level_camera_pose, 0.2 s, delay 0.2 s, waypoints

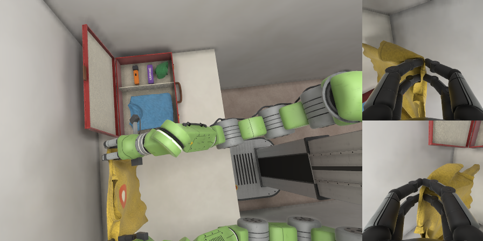R -225 725 43, -79 61 -10, 61 79 7, 0, tips 19 -5 147, 18 5 147, -18 6 145, -18 -8 146. L -194 728 -231, -78 62 -9, -61 -79 -7, 0, tips 18 9 145, 18 -6 144, -18 -8 144, -18 7 144. Base. Camera 1257, -1 98 19, 100 1 0
R444681261421561490561579507000t500500500i500500500m500500500r500500500 L452682192422562491439421493000t500500500i500500500m500500500r500500500 B500500500

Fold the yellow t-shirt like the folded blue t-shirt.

R431691258t500524486i500465476m500471481r500530482 L439692190422562491439421494000t500481490i500524486m500525485r500475485 B500501500
